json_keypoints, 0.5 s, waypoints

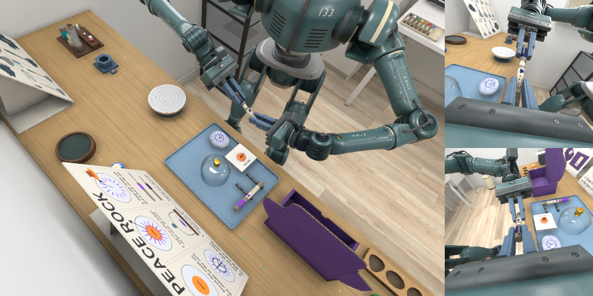R 399 -67 150, 20 84 -51, 97 -23 0, 14. L 416 1 114, -22 -94 -27, -97 23 -1, 12. Base. Camera 925 64 743, -50 -14 -86, -43 90 10
{"right": {"points": [375.4, -167.8, 210.4, 383.1, -63.3, 149.5, 415.8, -71.0, 149.6]}, "left": {"points": [442.6, 113.6, 145.9, 400.4, 4.7, 114.0, 431.9, -2.8, 114.2]}, "base": [0.0, 0.0, 0.000]}

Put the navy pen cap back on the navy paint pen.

{"right": {"points": [375.8, -166.4, 209.5, 390.0, -63.6, 148.5, 409.4, -68.2, 148.5]}, "left": {"points": [442.4, 111.6, 146.7, 405.9, 1.3, 115.3, 425.7, -3.5, 115.5]}, "base": [0.1, 0.0, 0.000]}
